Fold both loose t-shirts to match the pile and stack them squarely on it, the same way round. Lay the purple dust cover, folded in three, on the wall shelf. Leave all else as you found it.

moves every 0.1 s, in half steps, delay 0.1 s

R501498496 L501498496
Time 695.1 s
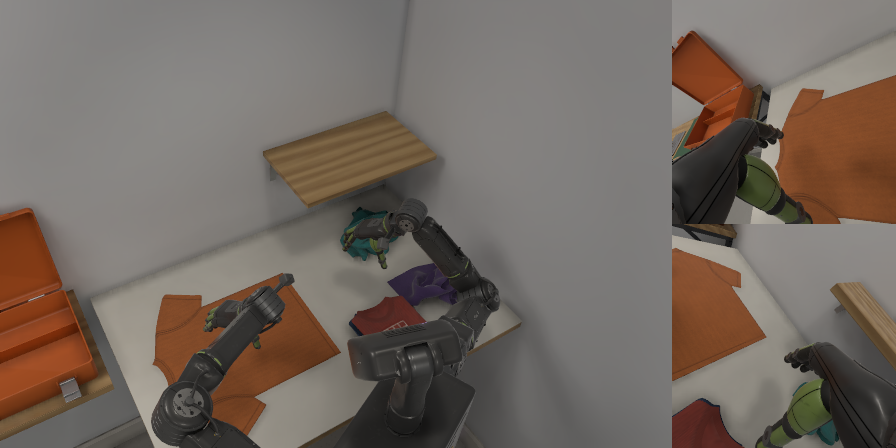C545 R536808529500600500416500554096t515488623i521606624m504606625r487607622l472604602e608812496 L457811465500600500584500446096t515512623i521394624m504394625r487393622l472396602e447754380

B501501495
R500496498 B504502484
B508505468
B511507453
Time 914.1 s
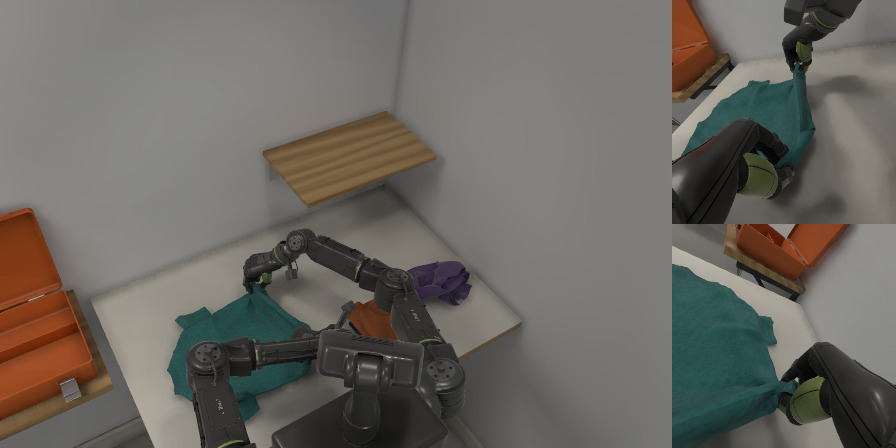C545 R462847529487599495401487500000t516541623i516556624m507545562r490543556l478542551e552797489 L502846479513595530592500461000t517457622i521441625m504443625r488447622l473446609e448792428

R510532502499500494500 L513532505498496501500e523548497
R506526499 L508524500e519534498
R502510499 L504512499e509518498
L503504497500500500500
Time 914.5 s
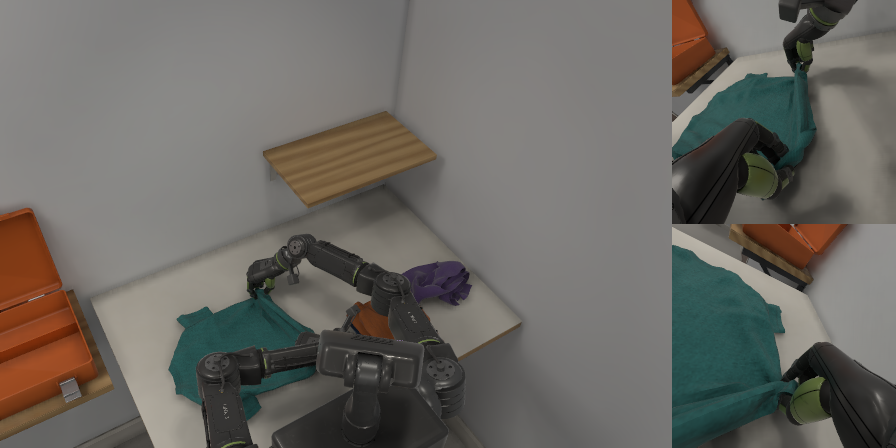C545 R464854530490599494400490500000t516541623i516556624m507545562r490543556l478542551e550800488 L504853480511595529593500463000t517457622i521441625m504443625r488447622l473446609e453802427

L501498496
hold
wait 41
Rt502514495i503485494 L500498498l500499500
R500498498t500505498i501493497m500500502r500499502l501499502 Lt499497498i499505498m500499499r500495500l499494500e501514496
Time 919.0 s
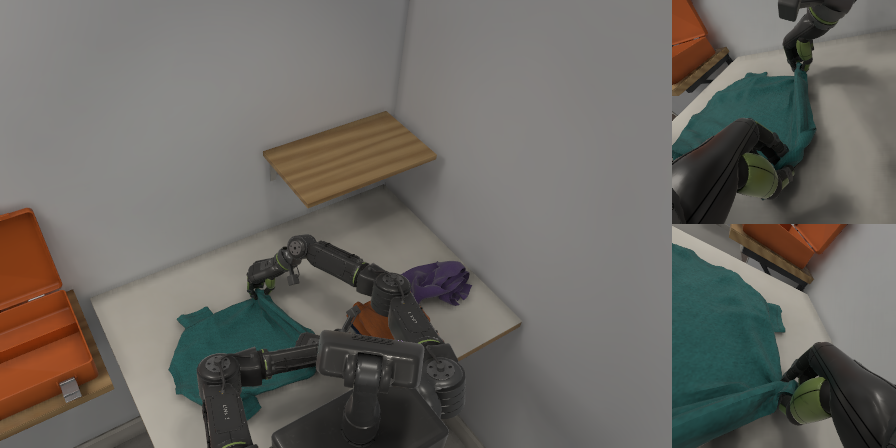C545 R464854530490599494400490500000t516541623i516556624m507545562r490543556l478542551e550800488 L504853480511595529593500463000t517457622i521441625m504443625r488447622l473446609e453803427

R500496498t500492501i500506500m500499505r500498506l501497504 L501496496t499511502i500495500m500492500r500493499l500491500
R500496498t499484501i498513501m500498510l501498507 L501496496500498500500t498518502i500490500m500488500r500488500l500486500e503516497
R500496498502500499500t499483502i498515502 Lt498519502i500490500r500491500e505514497
R502496499t500489501i499509501r500500502l500500504 L500496498t499512501r500490500l500492500
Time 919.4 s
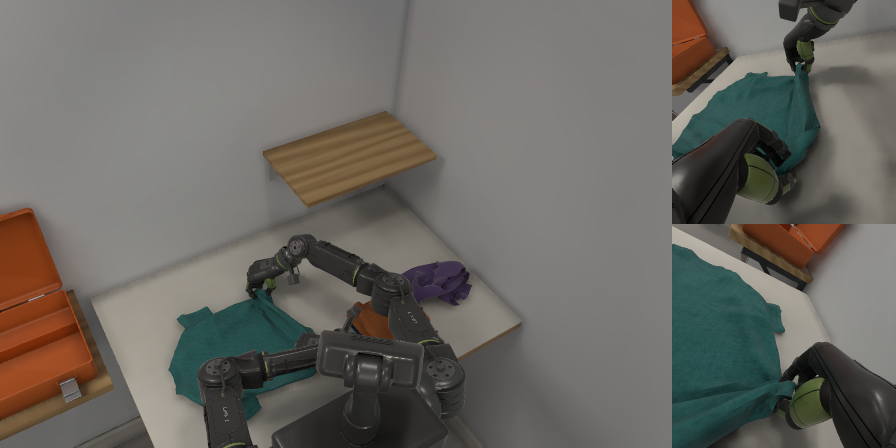C545 R465854530491599495400491500012t515528624i515567625m507543571r490541562l479539557e550800488 L504853480511595529593500464024t515472624i521433625m504432625r488436622l472432610e454806426

Rt500496500m500500502r500500502 L500496498t500504500i500498500r500494500l500496500
Rt500497500i500503500m500500502 L500496498t500504500i500496500m500496500r500492500l500494500
R503492497t500490500i500510500r500500502l500500501 L501492496t500510500i500491500m500490500r500488500l500489500
R505484497t500491500r500500502 L501486494i500491500r500490500
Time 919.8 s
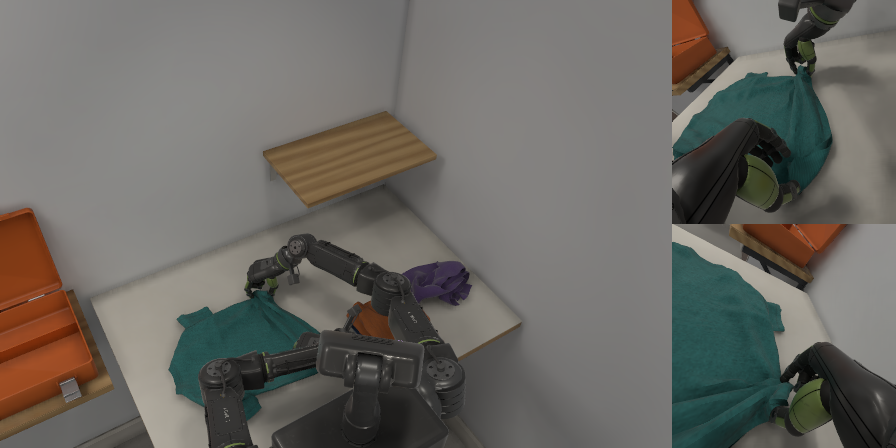C545 R465854530491599495400491500022t515521624i515573625m507543574r490540564l479539559e550800488 L505852480511595529593500464037t515479624i521427625m504427625r488426622l472425610e454806426

R504476499 L504478493500502500500
R506472499r500500502 L506474493
R506472499 L503476495502502500500
R504478499 L501480494502502500500
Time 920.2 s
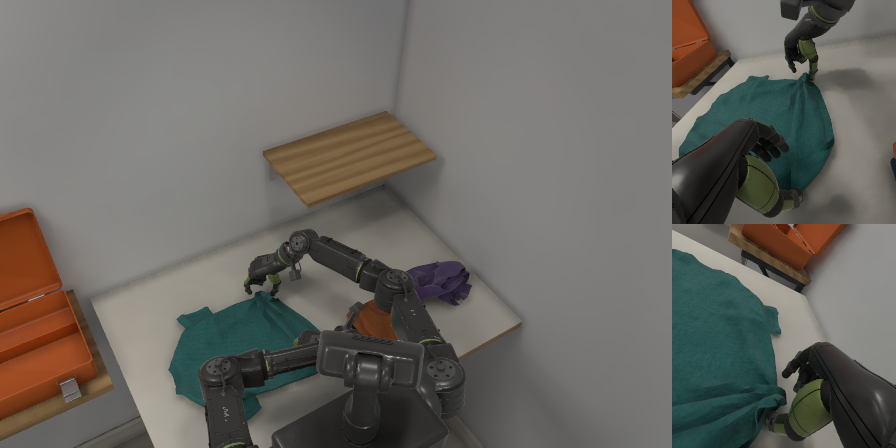C545 R466849531491599495400491500032t515515624i515579625m507543574r490540566l478539560e552798489 L506848479511595529593500463050t515486624i521421625m504421625r488420621l472419610e454804427

R509478498 L497480493500504502500
R516474502501500502500 L496476489498506501500
R529464507503502503500 L495466485498508501500e487474503
R536454506503502503500 L496458483497510503500e483460504
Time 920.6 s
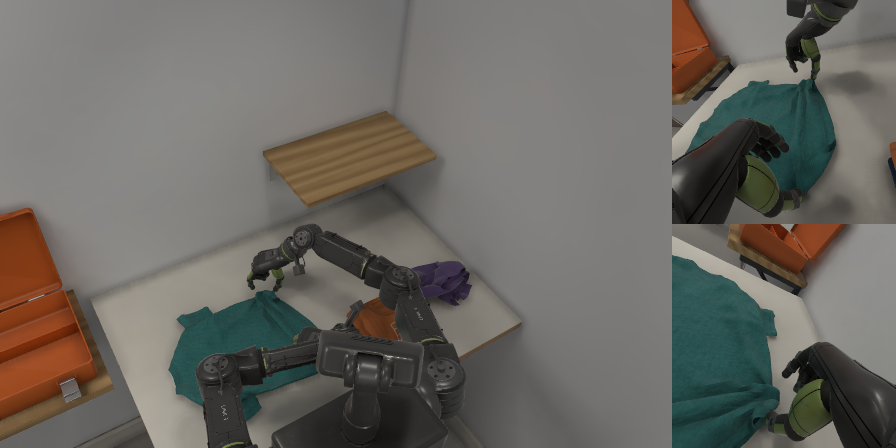C545 R470843532490599496401490500032t515515624i515579625m507543574r490540566l478539560e558795490 L505843478512596527591501459050t515486624i521421625m504421625r488420621l472419610e452801427

R539450507503502503500 L494454480497510503500e482444506
R539450509503502503500 L493452478497512503500e483438504
R539452509503502503500 L493454478495512503500e480442499
R535450508503502503500 L494454480495512503500e484442498
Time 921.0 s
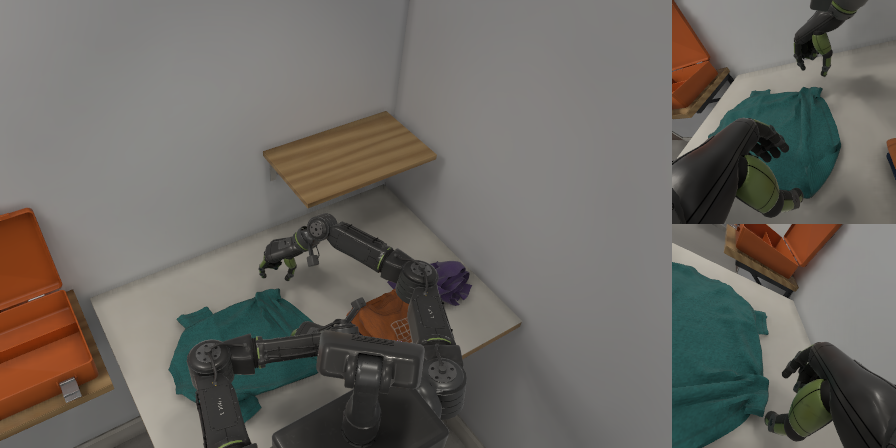C545 R478833534487599500401487502032t515515624i515579625m507543574r490540566l478539560e567791492 L504833473511596524587502451050t515486624i521421625m504421625r488420621l472419610e448788428

R530462505 L495464485497508503500e488448499
R522472503500502500500 L495474487498506501500
R512482501 L498484491
Le502492500
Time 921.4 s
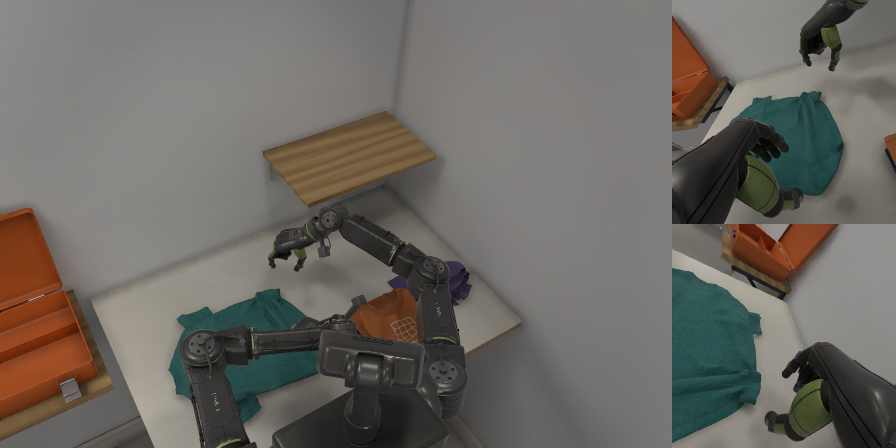C545 R483827536487599500401487503032t515515624i515579625m507543574r490540566l478539560e572789492 L503827471511597522585502447050t515486624i521421625m504421625r488420621l472419610e447781428

hold
hold
hold
hold
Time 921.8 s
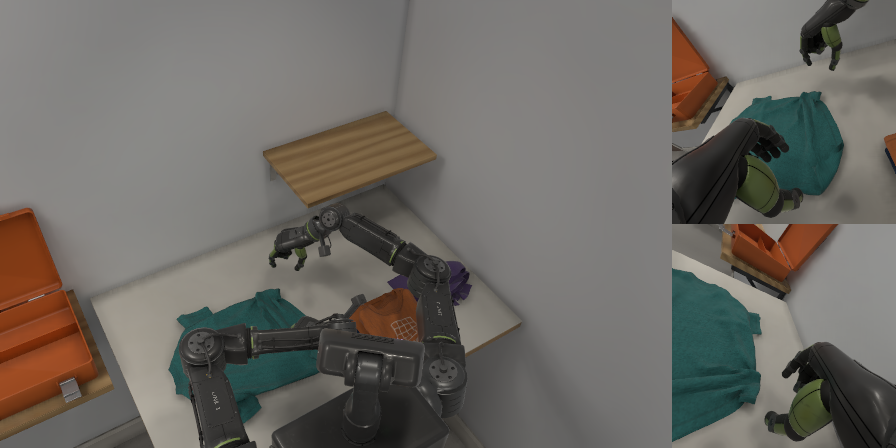C545 R483827536487599500401487503032t515515624i515579625m507543574r490540566l478539560e572788492 L503827471511597521585502447050t515486624i521421625m504421625r488420621l472419610e447780428

R497496497 L497498497
hold
R497496497 L497500497
hold
L499498496
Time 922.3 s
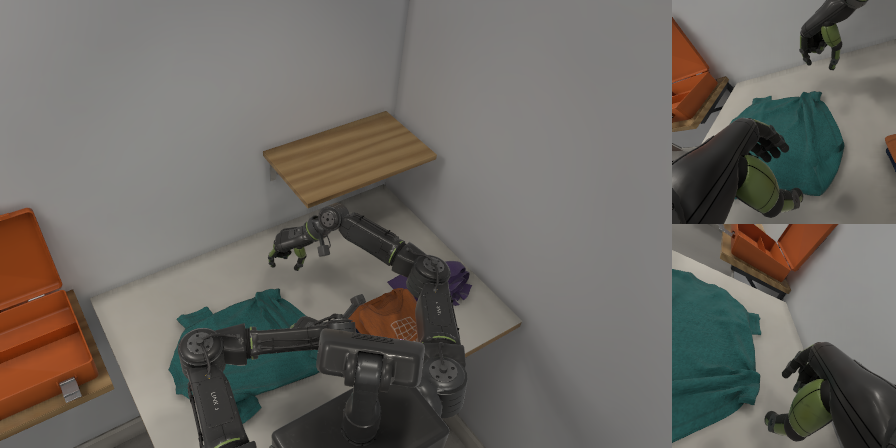C545 R483827536487599500401487503032t515515624i515579625m507543574r490540566l478539560e572788492 L503827471511597521585502447050t515486624i521421625m504421625r488420621l472419610e446781427

hold
Rt500499501i500501501m499500501
Rt500493501i501508501m499501511r500499505l501499501
Rt500484501i503515501m498511532r499501525l502497513
Rt500478499i505522499m498540547r496526550l499509538
Rt500480498i505516499m498559539r495560549l493541547
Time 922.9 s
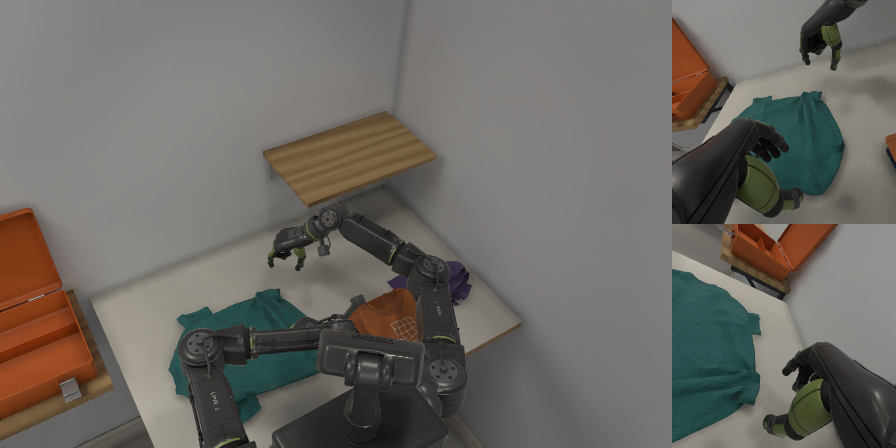C545 R483827536487599500401487503050t515504626i517591627m505547596r490538582l480536567e572788492 L503827471511597521585502447050t515486624i521421625m504421625r488420621l472419610e446781427

Ri503511498m499552519r498561530l491565529
Rm500525503r501537508l494556506
Rm500510499r502515498l498527495
Rr501508498l501508496
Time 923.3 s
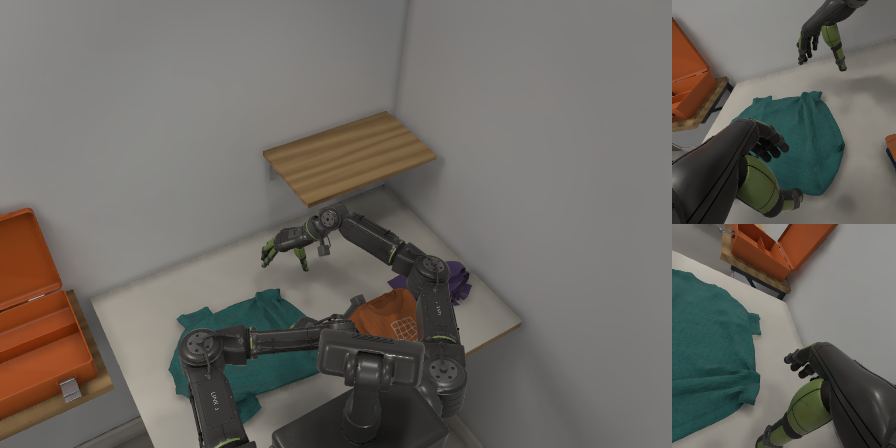C545 R483827536487599500401487503096t515488623i521605625m504602626r487599623l472599605e572788492 L503827471511597521585502447050t515486624i521421625m504421625r488420621l472419610e446781427

Rl500504498
hold
hold
hold
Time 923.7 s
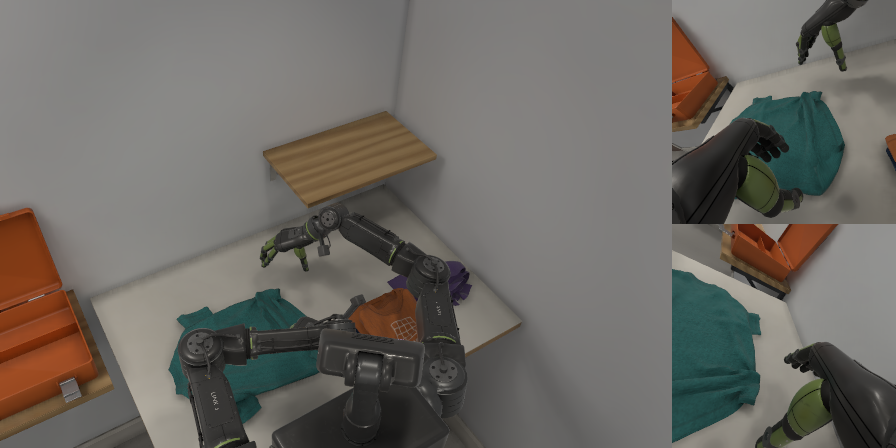C545 R483827536487599500401487503096t515488623i521605625m504606625r488606621l472604603e572788492 L503827471511597521585502447050t515486624i521421625m504421625r488420621l472419610e446781427

hold
hold
R497498493502504500500t500513501i500490501m500491500r500490500l501493504 L481496502500502502500t500497500i500501500r500502500l500502500e483476492
R494498490502510500500t500516501i500488501m500488500r500488500l501491505 L460492505499506504500t501492500i500504500m500502500e471462485
R491498488500518500500i500487500m500488500r500488500l501491504 L436488510501508506500t501496500i500501500m500501500r500502500e454468475
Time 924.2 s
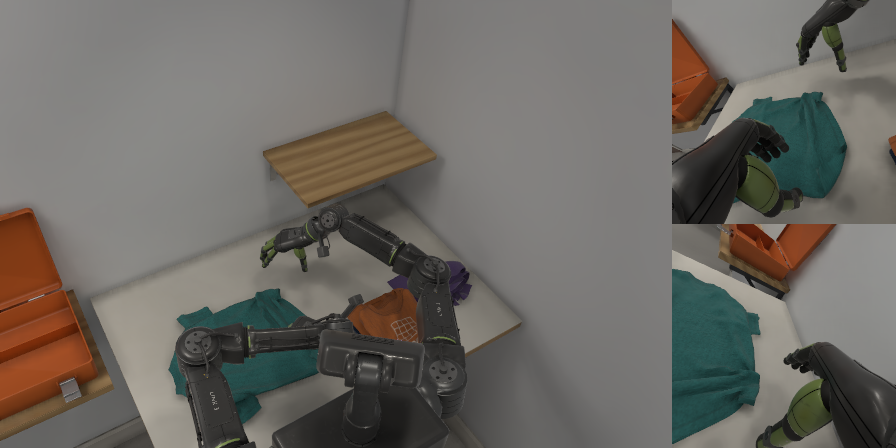C545 R482827535487599501401487506084t515498625i521596626m504599625r488598622l472599605e573788492 L499827472510597521584503445047t515483624i521422625m504421625r488421621l472420610e443777426

R487498487500522500500t500505500i500498499m500495500r500495500l500496502 L421486514500510508500t501491499i500505500m500503500e440474466
R487506485499524498500t500502500i500497500m500495500r500495500l500497501 L414492517498510510500t500502500i500500501m500501500
R487500485500524500500m500496500 L415490519498510510500i500500501
R489504485500524500500e504486501 L417492520500512510500i500498500
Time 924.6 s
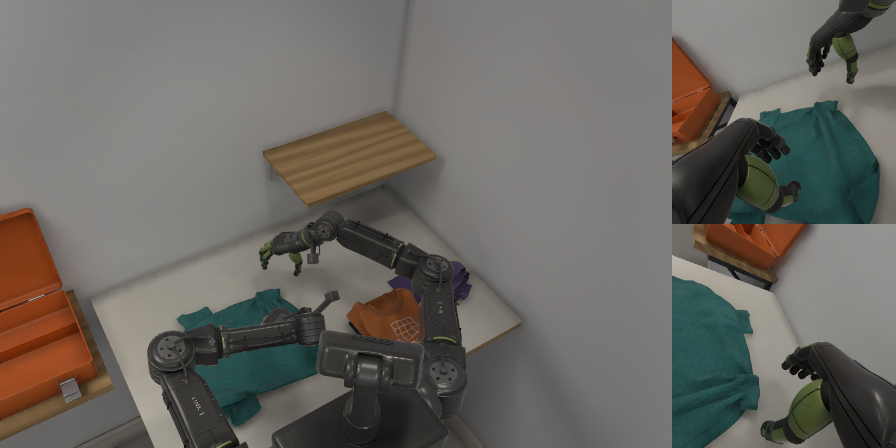C545 R480828533488599503403488521073t515504624i521591625m504592625r488592621l473593608e574787492 L483825475506598519580507440041t516479624i521424626m504423625r488422622l472420610e433773420

R489506485500524500500 L417494520500512508500
R487504487500524500500l500499501 L419496522500510508500
R485506484500524498500t500506500i501495500m500494500r499494500l500493501 L418498524500510510500t500501500
R485506484500524498500t500512500i501489500m500488500r499488500l500492501 L418496524500510510500
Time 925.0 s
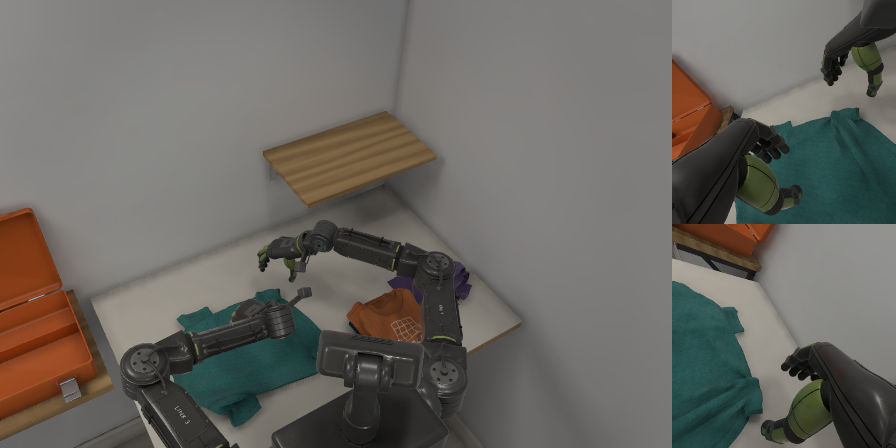C545 R477830531489599505409488539070t515505624i521589626m504590625r488590621l472592608e575785492 L465825480501598518574511433045t515482624i521423625m504423625r488422622l472420610e422772411

R487506487500524498500i500489500m500488500r500488500l500489500 L420496525498510508500
R487508487498526500500t500502500i500500499m500499500r500495500l500496499 L420502527497510505500
R485510486498526500500t500508499i500497499m500498499r500497500l500497499 L422506527497512505500
R485512484498528500500t500501500i500498500m500499500l500499500e473496502 L421512529497512505500
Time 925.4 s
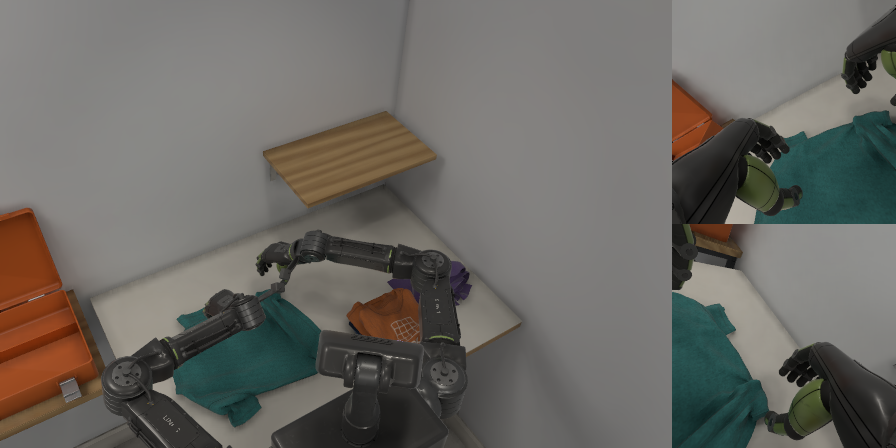C545 R474832528491599506419490557051t515515624i521581625m504581625r487579621l473581609e572784492 L446825487497599515566513426045t515483624i521423625m504423625r488422622l472420610e414773402

R487512487499528498500t500509499i500492500m500495499e475494500 L423516529495510503500
R487514487500528498500t500499500i500498500m500498500 L423522531495510503500
R487514487500528500500 L425526532497510503500
R485516486498528500500 L426530534497512503500
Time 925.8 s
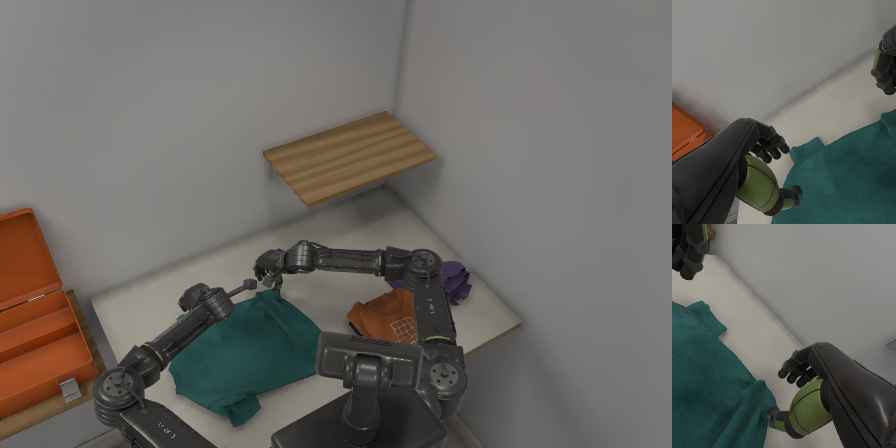C545 R471836526494600507433491573043t515519624i521576625m504577625r487577622l473579609e566784492 L429830494496599512560512421045t515483624i521423625m504423625r488422622l472420610e411777400

R484518488498526500500 L429532533495512503500e504518509
R488514489499522498500 L442526528497508503500e507512512
R494510492500516498500 L461518520499506504500
R499506494500508500500 L482508508
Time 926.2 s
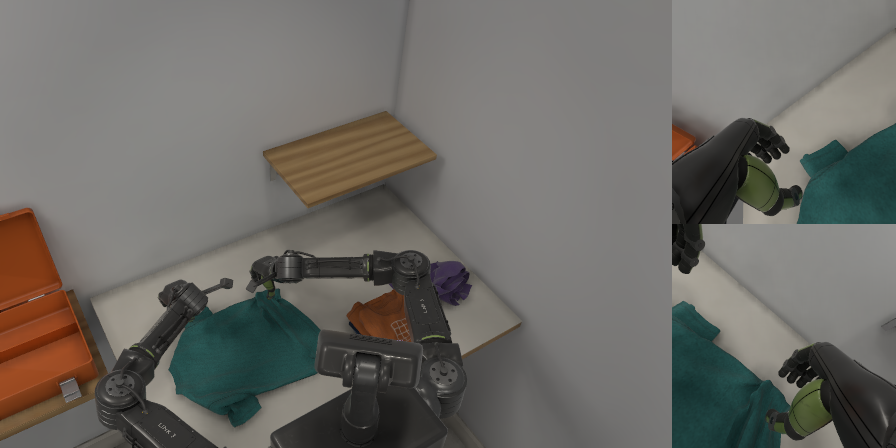C545 R469839524496600506445492583045t515517624i521577625m504577625r487577622l473579609e561784492 L416836500495599509554510417045t515483624i521423625m504423625r488422622l472420610e412779401

L496498501
hold
hold
hold
hold
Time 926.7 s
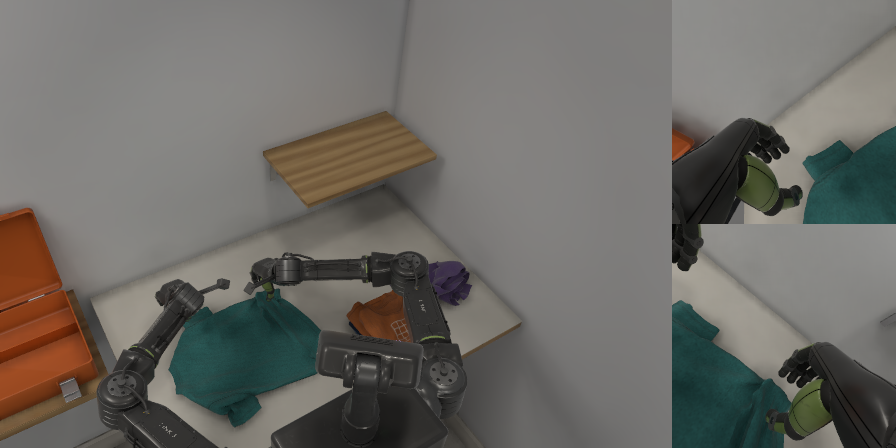C545 R468840524496600507446492584045t515517624i521577625m504577625r487577622l473579609e560785492 L415837501494599509553511416045t515483624i521423625m504423625r488422622l472420610e412780401

L502498499
R502500500
L502498499
hold
hold
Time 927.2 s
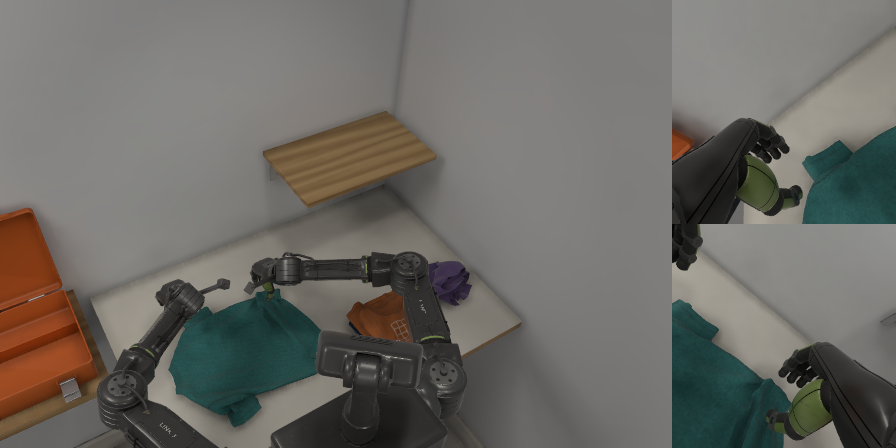C545 R469840524496600506446492584045t515517624i521577625m504577625r487577622l473579609e560785492 L415837501494599509553511416045t515483624i521423625m504423625r488422622l472420610e412780401

hold
B503497500
B510488500
B517478499
R504502507 B519474499
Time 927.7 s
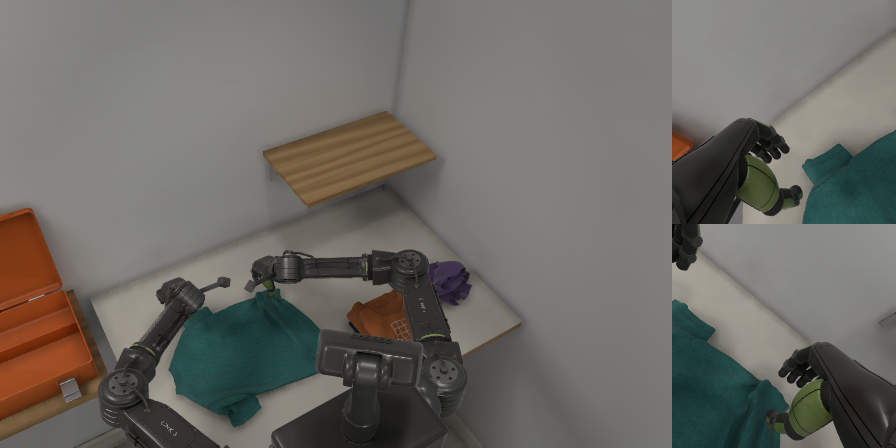C545 R470839529496600507446492584045t515517624i521577625m504577625r487577622l473579609e562785497 L416837505495599510554511416045t515483624i521423625m504423625r488422622l472420610e415780407

B515480499
B507491500
hold
hold
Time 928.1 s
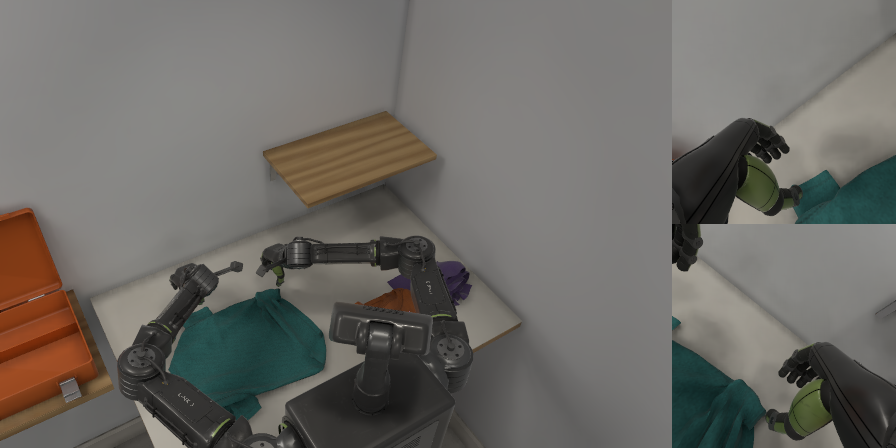C545 R474840537495600506447492584045t515517624i521577625m504577625r487577622l473579609e565785504 L420837514494599509553511416045t515483624i521423625m504423625r488422622l472420610e416780413

hold
hold
R506506510
hold
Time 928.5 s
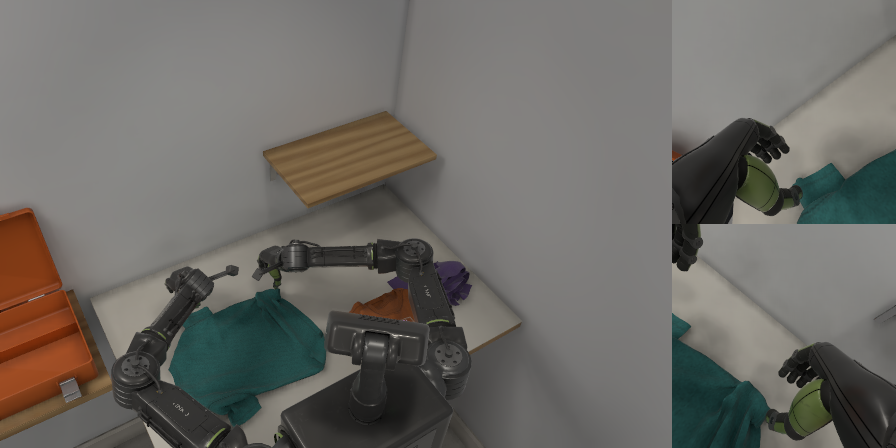C545 R473840535496600507446492584045t515517624i521577625m504577625r487577622l473579609e564785503 L419837512494599509553511416045t515483624i521423625m504423625r488422622l472420610e417780413

hold
hold
hold
R500504502498500500500 L497508503498500500500
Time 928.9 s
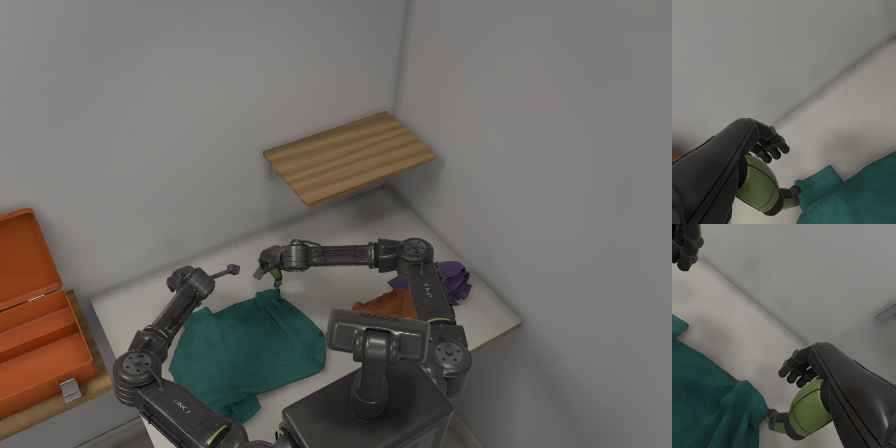C545 R473840536496600507446492584045t515517624i521577625m504577625r487577622l473579609e564785503 L419837513494599509553511416045t515483624i521423625m504423625r488422622l472420610e417780413

R498512508497500497500 L491518510497500497500
R497522512497500497500 L489530514493500494500
R495528513495500497500 L486538515491500494500
R496534509493500496500 L489544514491500496500
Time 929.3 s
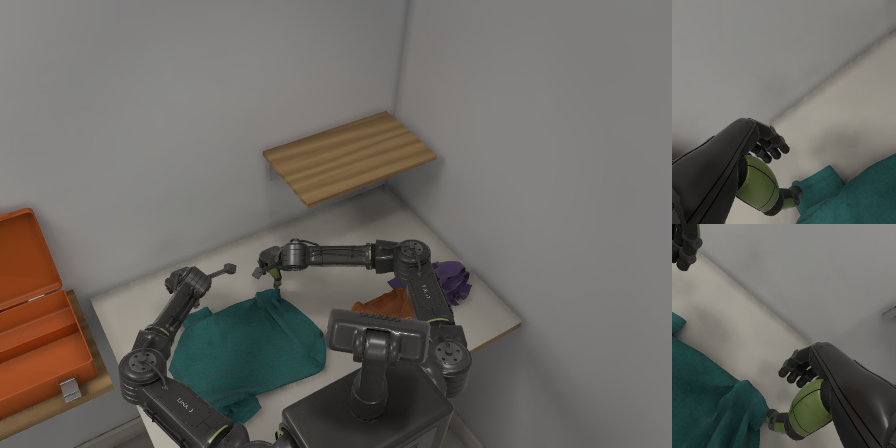C545 R472845538498600503446496584045t515517624i521577625m504577625r487577622l473579609e562787503 L417843515498600504554505416045t515483624i521423625m504423625r488422622l472420610e420784417

R499536506495500497500 L494542509493500496500
R500538502497500497500 L497544503495500497500
R500540498 L498544500
R500534498 L500536498
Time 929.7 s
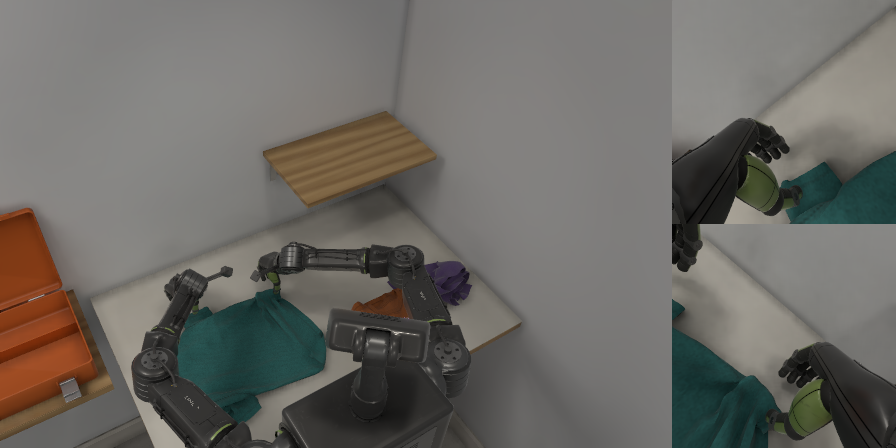C545 R472852539500600500446500584045t515517624i521577625m504577625r487577622l473579609e560791502 L416852517500600499554499416045t515483624i521423625m504423625r488422622l472420610e423788420

R502524499 L501524496
R500510498 L503512497
hold
hold
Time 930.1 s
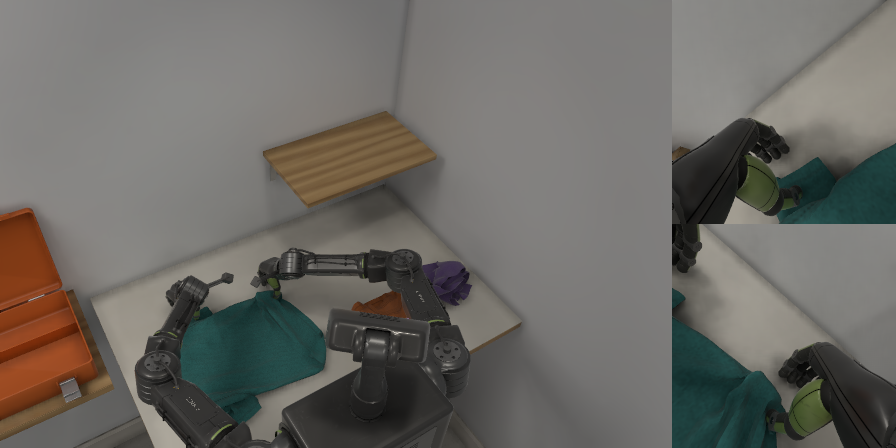C545 R472857539500600500446500584045t515517624i521577625m504577625r487577622l473579609e559794502 L416857517500600500554500416045t515483624i521423625m504423625r488422622l472420610e424792421

hold
R502500499 L500498498
R500502498 L500500498
R500504498 L500504498
R501506496 L500504498
R500506498 L500504498
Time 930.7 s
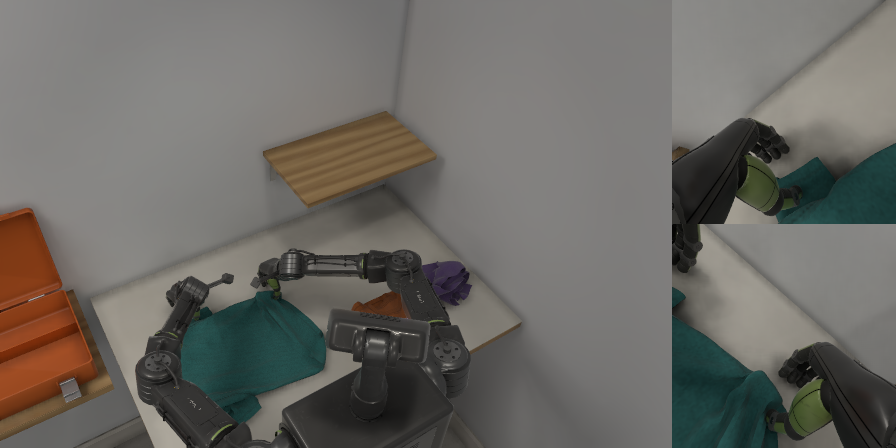C545 R472858539500600500446500584045t515517624i521577625m504577625r487577622l473579609e559794502 L416858517500600500554500416045t515483624i521423625m504423625r488422622l472420610e424792421

R502506499 L500504498
Rt500499501 L500504498
L500504498
R503506497t500501500i500499500r500495500l500495500 L503506497t500497500i500501500r500506500l500506500
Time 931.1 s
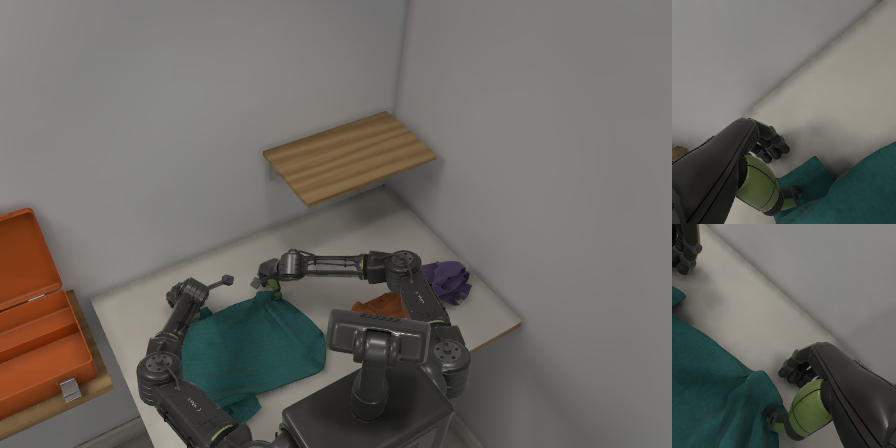C545 R472858539500600500446500584045t515517624i521577625m504577625r487577622l473579609e559794502 L416859517500600500554500416045t515483624i521423625m504423625r488422622l472420610e424793421

R503508495t501508499i500496500m500498500r500494500 L503506495t500491499i500504499m500502500
R503506495t500501500i500500501m501500500r500496500 L504506493t500498500i500501500m500501500
R505506495t501506500i500497500m500498500r500498500l500498500 Lt501492499i500505500m500503500r500503500l500502500
R505506495t500502500i500496500m500496500r500499500 L501506494t501498500m500505500
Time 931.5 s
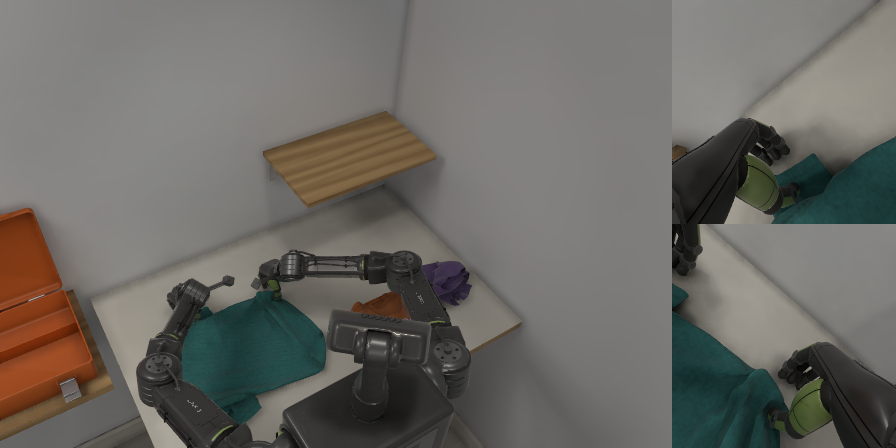C545 R472858538500600500446500584040t515521624i521576626m504576625r487572622l473575609e559795502 L417859516500600500554500416039t514479624i521425625m504424625r488428621l472426610e424793421

R506506493t500502501l500499500 L504506493t501498501i500505500
Rt500502500i500495500m500496500r500497500l500497500 L504504493t500498501i500504500m500505500r500503500l500503500
R505506495t501502500m500496500 L502504492t500498501i500503500m500504500r500502500
R506506493t501503500i500496500m500496500r500496500l500495500 L502506492t501498500i500504500m500505500r500504500l500505500
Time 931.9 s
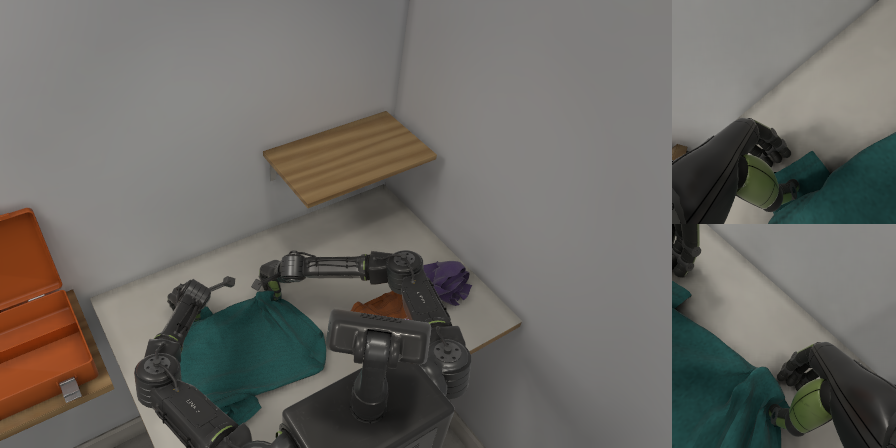C545 R473858537500600500446500584032t514524624i521570625m504571625r487570622l473572609e560795502 L417859515500600500554500416029t514474624i521431625m504430625r488431622l472428610e424793420

R506506493t501502501i500497500m500496500r500497500l500497500 L504506493i500501500m501500500r500505500l500505500
R506506493i500495500m500496500r500495500l500495500 L504506493t501494499i500504499m500501500r500505500l500505500
R506506493t501501501m500496500l500497500 L504504493t500499501i500504500m500504500r500503500l500502500
R506506493t500502500i500495500m500496500r500495500l500495500 L504504493t500499501r500503500l501503500
